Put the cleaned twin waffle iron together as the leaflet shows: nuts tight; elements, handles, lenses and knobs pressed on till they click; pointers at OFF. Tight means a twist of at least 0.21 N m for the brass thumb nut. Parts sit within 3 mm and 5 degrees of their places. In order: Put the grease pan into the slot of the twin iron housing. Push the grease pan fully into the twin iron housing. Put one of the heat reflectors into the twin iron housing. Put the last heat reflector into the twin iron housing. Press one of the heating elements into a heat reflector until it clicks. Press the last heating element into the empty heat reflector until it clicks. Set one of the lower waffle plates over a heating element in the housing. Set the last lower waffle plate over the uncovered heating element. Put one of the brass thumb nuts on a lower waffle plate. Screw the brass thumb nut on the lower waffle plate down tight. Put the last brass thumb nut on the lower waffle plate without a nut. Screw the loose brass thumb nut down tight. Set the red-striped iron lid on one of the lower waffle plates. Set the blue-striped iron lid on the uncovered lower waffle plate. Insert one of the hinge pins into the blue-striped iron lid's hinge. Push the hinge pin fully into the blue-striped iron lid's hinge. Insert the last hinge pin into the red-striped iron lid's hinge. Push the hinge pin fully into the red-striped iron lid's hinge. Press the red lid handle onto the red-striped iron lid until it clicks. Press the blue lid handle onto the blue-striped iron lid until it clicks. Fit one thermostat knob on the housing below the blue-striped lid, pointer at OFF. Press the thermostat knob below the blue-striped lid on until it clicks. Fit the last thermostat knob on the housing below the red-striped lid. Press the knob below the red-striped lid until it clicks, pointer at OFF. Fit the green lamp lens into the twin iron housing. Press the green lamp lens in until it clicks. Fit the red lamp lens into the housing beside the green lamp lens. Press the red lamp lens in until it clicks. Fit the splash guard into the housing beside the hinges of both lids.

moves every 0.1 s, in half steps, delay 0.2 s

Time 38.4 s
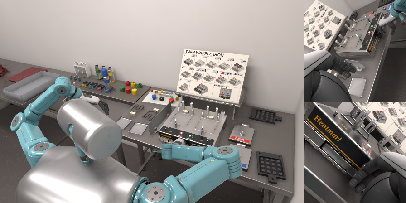C533 R516717458513597522548474584032t515524624i521570625m504572626e551652382 L412654471500600500408500461096t515512623i524395624m506394625e331646454

R511442489498506501500e508464488
R526430479494512502500e515452477
R542412466493520505500e519446462
R558400456492526507500e522446448
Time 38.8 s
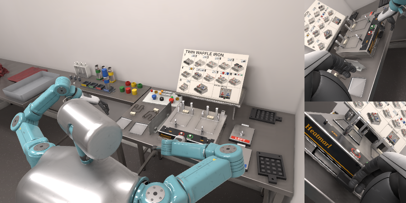C533 R518706455513597520552476582032t515524624i521570625m504570625e553645378 L412654471500600500408500461096t515512623i524395624m506394625e331646454

R564398451490530508500e523442439
R567400447488530509500
R570400444490532508500
R572402443490534508500
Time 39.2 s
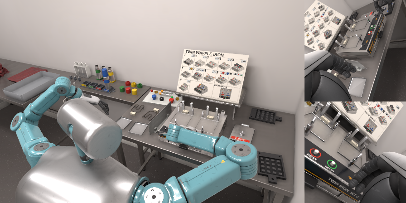C533 R531685444511599512569484571031t515524624i521570625m504570625e558634366 L412654471500600500408500461096t515512623i524395624m506394625e331646454

R574404443491534510500
R574406443491532510500
R567416446491530510500e500472457
R555430454493526509500
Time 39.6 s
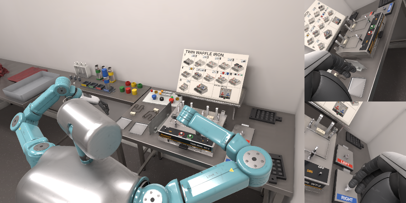C533 R547664431505600504585494553031t515524624i521570625m504570625e560627353 L412654471500600500408500461096t515512623i524395624m506394625e331646454

R539452469496518506500
R523472482499510503500
R510488494498506501500
hold
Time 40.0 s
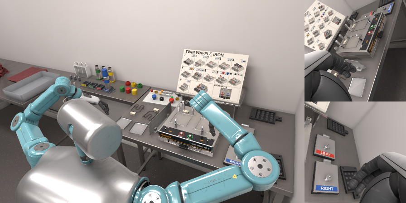C533 R555653424500600500591500540031t515524624i521570625m504570625e559624348 L412654471500600500408500461096t515512623i524395624m506394625e331646454

hold
hold
hold
hold
hold
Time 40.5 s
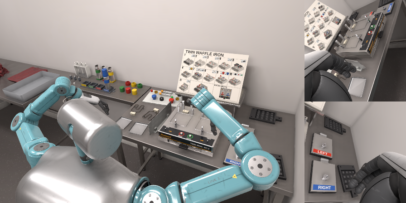C533 R556652424500600500592500539031t515524624i521570625m504570625e559624349 L412654471500600500408500461096t515512623i524395624m506394625e331646454

R501500502
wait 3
B503499500
B512499500
B523498501
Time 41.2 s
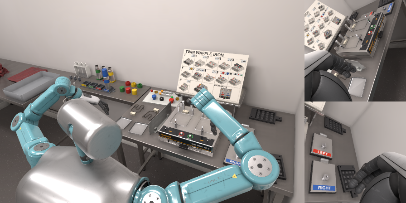C533 R556652424500600500592500539031t515524624i521570625m504570625e560624349 L412654471500600500408500461096t515512623i524395624m506394625e331646454

B535498501
B545497501
B553496501
B558495501
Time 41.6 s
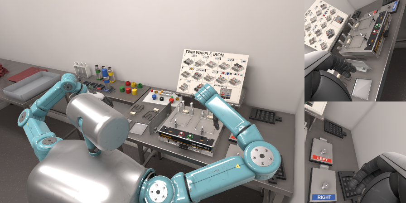C533 R563652437500600500592500539031t515524624i521570625m504570625e567624362 L420654484500600500408500460096t515512623i524395624m506394625e339646467

B562495501
B562495501
B560496501
R499500498 B556496501
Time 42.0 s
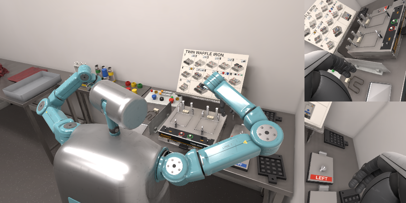C533 R577652461500600500592500540031t515524624i521570625m504570625e581624386 L434654508500600500408500460096t515512623i524395624m506394625e352646490

B550496501
B541497501
B531498500
B520499500
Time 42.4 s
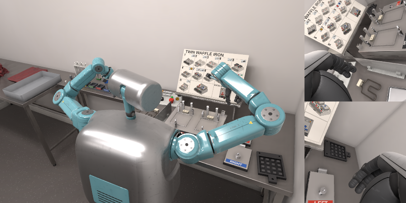C533 R589653481500600499592500540031t515524624i521570625m504570625e593624406 L445654527500600500408500460096t515512623i524395624m506394625e364646509

B508499500
hold
hold
hold
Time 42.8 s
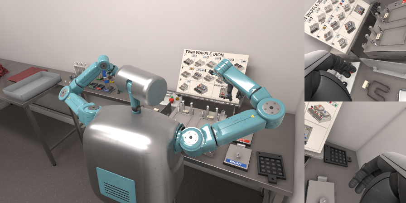C533 R592652485500600499592500540031t515524624i521570625m504570625e596624410 L448654532500600500408500460096t515512623i524395624m506394625e367646514

hold
hold
hold
L503522497500510500500
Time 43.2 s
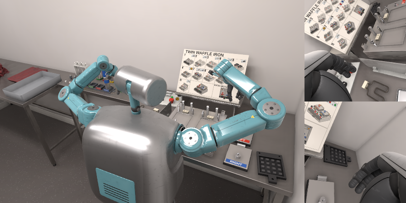C533 R591652485500600500592500540031t515524624i521570625m504570625e595624410 L448654531500600500408500460096t515512623i524395624m506394625e366646513

L509550494500520500500
L512582491500532500500
L515604488500544500500
L516618485499550498500
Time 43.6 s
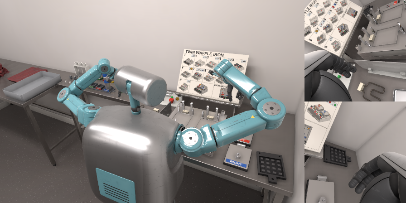C533 R592652485500600500592500540031t515524624i521570625m504570625e595624410 L449664530500600500404500473096t515512623i524395624m506394625e364649511

L517622484501550497500
L517622484501550497500
L518620486499550498500
L516606487500546500500
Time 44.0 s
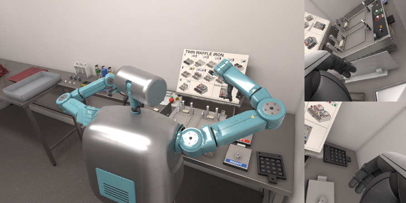C533 R591652485500600500592500540031t515524624i521570625m504570625e595624410 L453690527501600500401501510096t515512623i524395624m506394625e363657509

L515588488502538499500e523536510
L510560492502526499500
L505534496500514500500
L502514499500506500500
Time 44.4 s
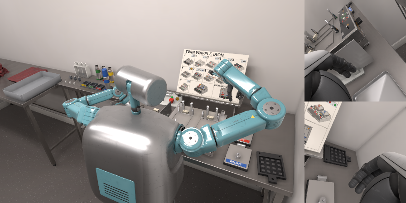C533 R592652485500600500592500540031t515524624i521570625m504570625e595624410 L456709525502600499407502537096t515512623i524395624m506394625e368666511

hold
hold
L498516501
L499532503
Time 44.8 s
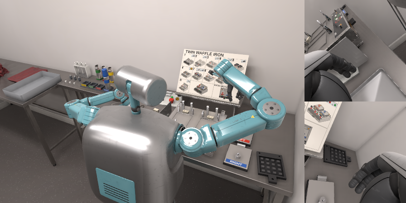C533 R591652485500600500592500540031t515524624i521570625m504570625e595624410 L456711524502600499408502540096t515512623i524395624m506394625e369667511

L498538501
L500536500
L500532500
L500528500
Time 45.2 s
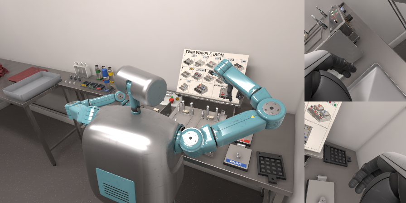C533 R591652485500600500592500540031t515524624i521570625m504570625e595624410 L456718525502600499408502540096t515512623i524395624m506394625e369669510

L500516500
hold
L500500500
Lt500496501i500508501m500505500
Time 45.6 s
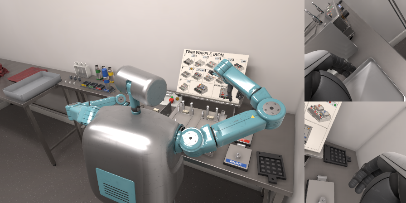C533 R592652485500600500592500540031t515524624i521570625m504570625e595624410 L456722525502600499408502540096t515512623i524395624m506394625e369671510

hold
Lt500499500i500504501m500505500
Lt500501500i500500501m500505500
Lt500494502i500503501m500501500
Lt500488503i499507501m500502500
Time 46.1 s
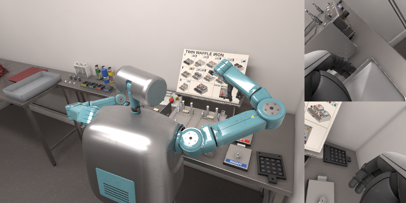C533 R591652485500600500592500540031t515524624i521570625m504570625e595624410 L456722525502600499408502540096t515512623i524398625m506399625e369671510

Lt500482504i499508501m500504501
Lt500480504i499509501m500507501
hold
Lt500483503
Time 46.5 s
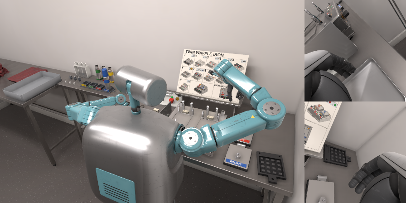C533 R591652485500600500592500540031t515524624i521570625m504570625e595624410 L456722525502600499408502540096t515510624i524399625m506399625e369670510

L500496500
L500488500500498500500
L500486500
L500492500500500500500
hold
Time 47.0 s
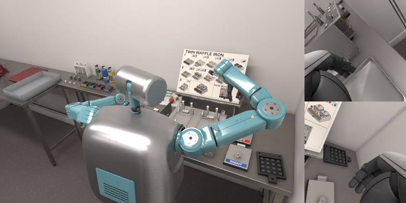C533 R592652485500600500592500540031t515524624i521570625m504570625e595624410 L456720525502600499408502539096t515510624i524399625m506399625e369670510

hold
L500478500
L503452501
L512426502
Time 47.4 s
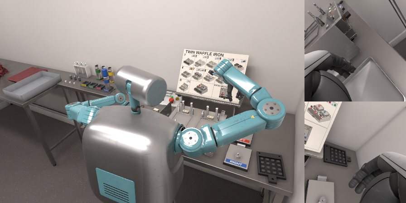C533 R591652485500600500592500540031t515524624i521570625m504570625e595624410 L456718525502600499408502539096t515510624i524399625m506399625e369669510

L524410501
L543406500500502500500i500510502
L560410500
L577422499502502499500e578490551
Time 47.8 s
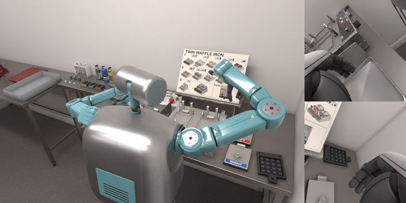C533 R591652485500600500592500540031t515524624i521570625m504570625e595624410 L461700525502600500408502540096t515510624i524399625m506399625e374666515

L589436497502502499500e591486550
L597448494
L601460490502502499500
L606470486501504497500
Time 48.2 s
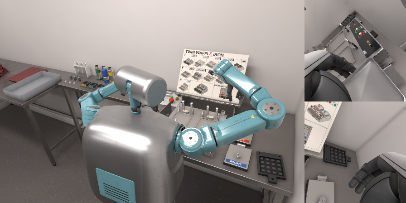C533 R591652485500600500592500540031t515524624i521570625m504570625e595624410 L479686524501600500409501541096t515510624i524399625m506399625e393664526

L607478483501504497500
L608486479
L608494474502502499500
L609498470502504499500
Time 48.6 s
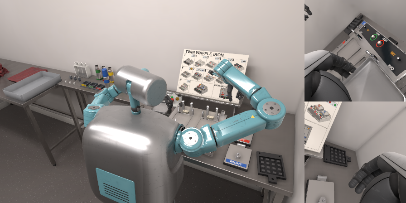C533 R592652485500600500592500540031t515524624i521570625m504570625e595624410 L503681520502600501410501543096t515510624i524399625m506399625e416662530

L605504467503504497500
L604510463t501484503i499511502e591488481
L603514461501502497500e588488473
L601520458501504497500e590492466
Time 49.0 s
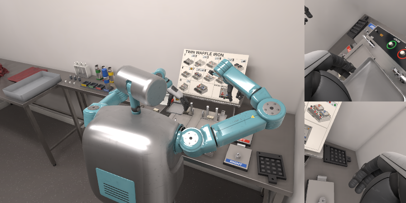C533 R592652485500600500592500540031t515524624i521570625m504570625e595624410 L526681513502600502411501545096t515510624i524399625m506399625e438659527

L598524455
L595532452503502497500e582490457
L590536451503502497500e573476456
L575542457501502497500e557476460
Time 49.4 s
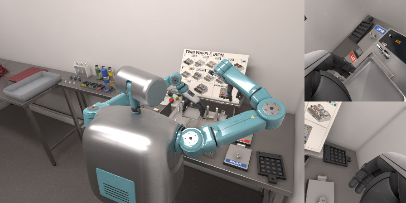C533 R592652485500600500592500540031t515524624i521570625m504570625e595624410 L547686503503600503412501547096t515510624i524399625m506399625e457657518

L558544466501502497500e547480466
L536536482e528490478
L517526493e511500489
L504514499
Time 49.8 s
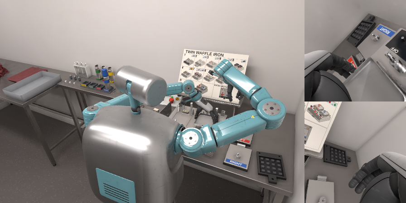C533 R592652485500600500592500540031t515524624i521570625m504570625e595624410 L560695495503600504413501549096t515510624i524399625m506399625e468652510

hold
hold
hold
L500500500
L501504502500502500500
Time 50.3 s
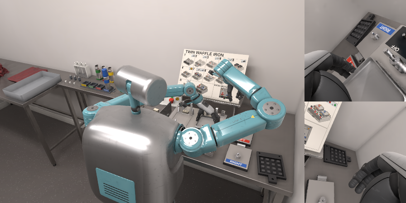C533 R592652485500600500592500540031t515524624i521570625m504570625e595624410 L560697495504600504413502549096t515510624i524399625m506399625e468653510

L501506502e502494499
L502506499e501490502
L500506500e501494502
L500510500
L500508500
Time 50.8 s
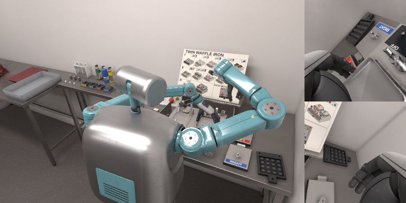C533 R592652485500600500592500540031t515524624i521570625m504570625e595624410 L561698495504600504413501549096t515510624i524399625m506399625e468652510

L500510500
L500510500
L500508500
L500506500
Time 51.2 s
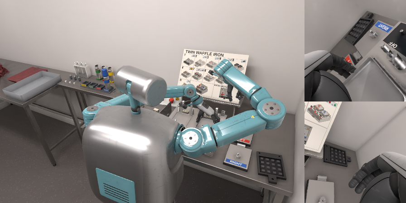C533 R592652485500600500592500540031t515524624i521570625m504570625e595624410 L561700495504600504413502549096t515510624i524399625m506399625e468653510

hold
L500500500
hold
Lt500485503i500512502
hold
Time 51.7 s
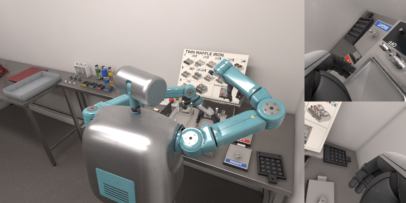C533 R591652485500600500592500540031t515524624i521570625m504570625e595624410 L561700495504600504413502549096t515510624i524399625m506399625e468653510

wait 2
Lt500488503i500509502m499505500
Lt500495501i500503501m500502500
Lt501500500i500499500m500499500
Lt500501500i500499500m500498500
Lt500501500i500498500m500498500
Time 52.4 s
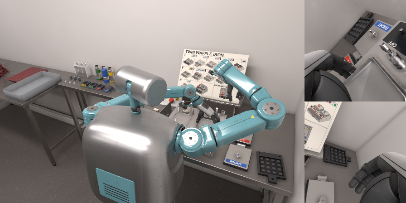C533 R591652485500600500592500540031t515524624i521570625m504570625e595624410 L561700495504600504413502549096t515511623i524399625m506399625e468653510

L499500498t500501500i500498500m500497500
Lt500502499i500496499m500497500
hold
Li500497499
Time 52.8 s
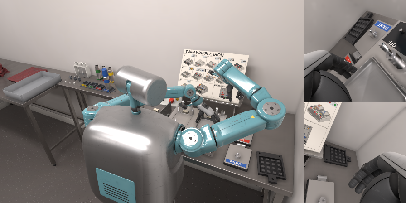C533 R592652485500600500592500540031t515524624i521570625m504570625e595624410 L561700495504600504413502549096t515513623i525396625m506396625e468653510

L498484501t500499501m500499500
L493466503t500498501i499500500
L467454513e467472530
L436452523e439466552
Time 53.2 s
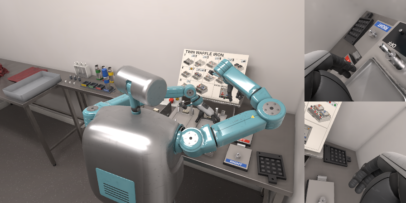C533 R592652485500600500592500540031t515524624i521570625m504570625e595624410 L560698495504600504413502550096t515514622i525393624m506394625e467651511

L407462532498500501500e413476563
L388476538e396488563
L380484544e387496556
L377492542499500503500e382502545
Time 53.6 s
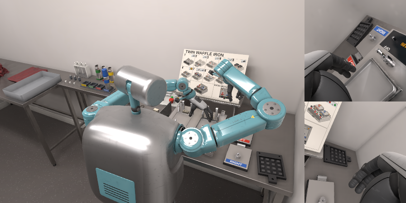C533 R592652485500600500592500540031t515524624i521570625m504570625e595624410 L545689501504600504413502549096t515513623i524394624m506394625e450646523

L377496542497500503500e381506532
L379500542e383508521
L379504542e382510511
L377508542e382512500
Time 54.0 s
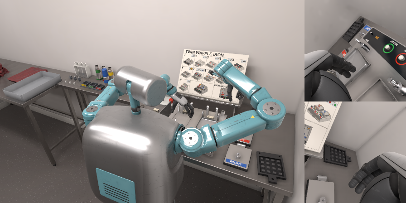C533 R592652485500600500592500540031t515524624i521570625m504570625e595624410 L519687510504600503413502549096t515513623i524394624m506394625e424647531

L378510544497500503500e380512490
L378512544e387510480
L378516544e389510471
L380518544e393508463
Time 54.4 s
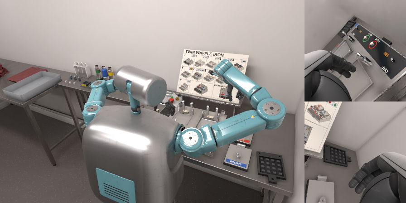C533 R591652485500600500592500540031t515524624i521570625m504570625e595624410 L493689519503600502413502549096t515513623i524394624m506394625e398649529

L379522542e403506457
L381524541497502503500e412506453
L381526541e420500450
L383532542
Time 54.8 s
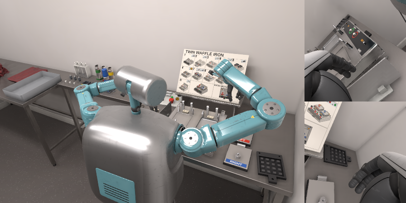C533 R591652485500600500592500540031t515524624i521570625m504570625e595624410 L467693528503600501413502549096t515513623i524394624m506394625e376651520

L385538541
L389542540498500501500
L404548534
L426552525499500503500
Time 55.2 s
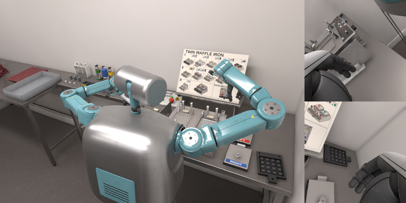C533 R591652485500600500592500540031t515524624i521570625m504570625e595624410 L441700537502600500413502550096t515513623i524394624m506394625e363651510

L457546515
L481532507
L494516502
hold
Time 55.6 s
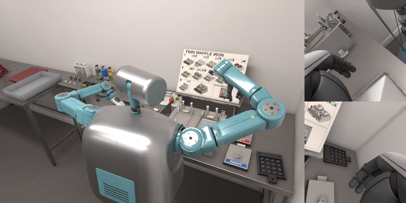C533 R591652485500600500592500540031t515524624i521570625m504570625e595624410 L428710542502600499413502550096t515513623i524394624m506394625e360652507

hold
L500516500
L500532500
L500538500
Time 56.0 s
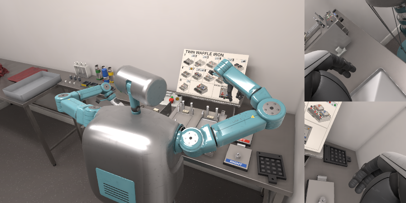C533 R592652485500600500592500540031t515524624i521570625m504570625e595624410 L427711542501600499413501550096t515513623i524394624m506394625e360653507

L500536500
L500532500
L500528500
L500516500
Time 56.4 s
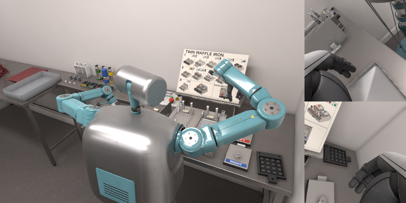C533 R591652485500600500592500540031t515524624i521570625m504570625e595624410 L427719542501600499413501550096t515513623i524394624m506394625e361655508

hold
L500500500
Lt500495502i500510502m500505500
hold
Li500508501
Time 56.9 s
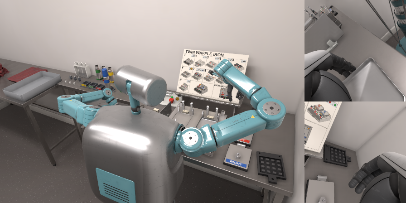C533 R592652485500600500592500540031t515524624i521570625m504570625e595624410 L427722542501600499413501550096t515513623i524394624m506394625e362656508

Lt500501500i500501500m500505500
Lm500505500
Lt500493502i500503501m500501500
Lt500486503i500506501m500501500
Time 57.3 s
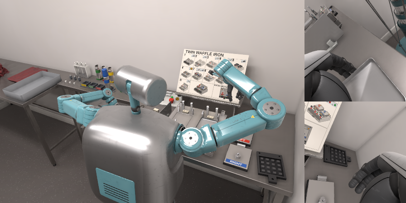C533 R592652485500600500592500540031t515524624i521570625m504570625e595624410 L427722542501600499413501550096t515514622i524399625m506400625e362655508

Lt500481504i500508501m500504500
Lt500482504i499510502m500507501
hold
L502496499
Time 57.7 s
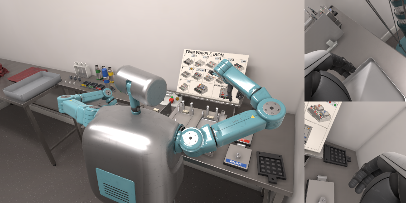C533 R591652485500600500592500540031t515524624i521570625m504570625e595624410 L427722542501600499413501550096t515510624i524399625m506398625e362655508

L500488500
L500486500
hold
L500496500
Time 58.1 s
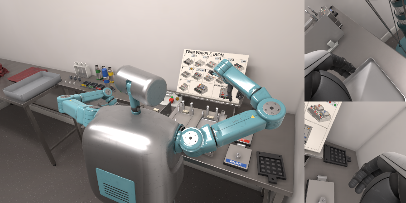C533 R591652485500600500592500540031t515524624i521570625m504570625e595624410 L427720542501600499413501550096t515510624i524399625m506399625e361655508

hold
hold
L506480500
L514458497
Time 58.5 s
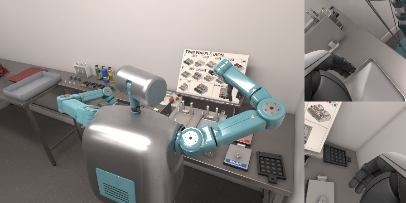C533 R591652485500600500592500540031t515524624i521570625m504570625e595624410 L427720542501600499413501550096t515510624i524399625m506399625e361655508

L537440490e502482506
L559432485
L576432480
L585436477
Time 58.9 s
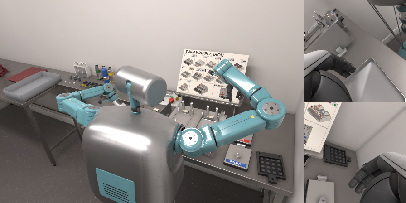C533 R591652485500600500592500540031t515524624i521570625m504570625e595624410 L435708540501600499413501550096t515510624i524399625m506399625e363652510

L591442475500498500500
L596448475
L597452474e560490543
L599456473e566486542
